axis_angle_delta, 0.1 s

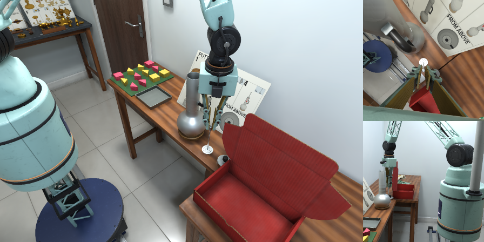R 562 -445 168, 0 0 -100, 66 -75 0, 12. Camera 66 -814 744, 50 54 -68, 74 -67 1

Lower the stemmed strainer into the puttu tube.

position: -0.1 0.5 3.2; rotation: -0.89 -0.05 -0.45 0.1; gripper: 0.7
